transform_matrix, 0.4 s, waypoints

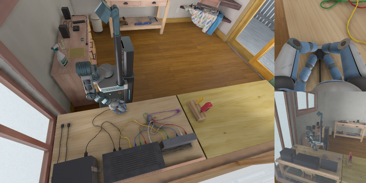R -44 433 28, -72 26 -65, 67 51 -54, 27, tips 0 -21 156, 18 0 155, 0 25 157, -24 0 157. Base. Camera 33 959 1083, -19 -54 -82, -97 25 7
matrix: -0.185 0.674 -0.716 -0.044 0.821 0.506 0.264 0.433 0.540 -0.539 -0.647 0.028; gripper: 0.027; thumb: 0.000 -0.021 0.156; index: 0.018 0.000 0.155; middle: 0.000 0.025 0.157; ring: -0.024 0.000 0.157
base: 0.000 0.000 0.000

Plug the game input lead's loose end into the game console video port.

matrix: -0.185 0.673 -0.716 -0.044 0.821 0.506 0.264 0.433 0.540 -0.539 -0.647 0.069; gripper: 0.012; middle: 0.000 0.020 0.155; ring: -0.020 0.000 0.155
